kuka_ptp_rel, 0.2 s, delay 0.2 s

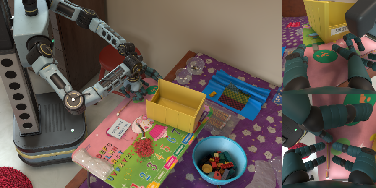R joints 47 58 -37 99 70 -107 69, 476 -350 733, 0 -1 -100, 75 -66 0, 14, tips 19 -15 109, 19 15 109, -19 15 109, -19 -15 109. L joints 63 -15 -74 46 -95 20 -119, 561 -302 760, 35 -88 -33, -92 -38 3, 64, tips 19 14 131, 19 -66 131, -19 -66 131, -19 67 131. Torso joints 482. Camera 274 -1676 2259, 12 66 -75, 98 -18 0

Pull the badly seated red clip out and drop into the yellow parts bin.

R: PTP_REL {A1 -0.43, A2 0.31, A3 0.09, A4 0.16, A5 0.04, A6 0.35, A7 -0.10}
R: GRIP(13.2)
L: GRIP(64.2)
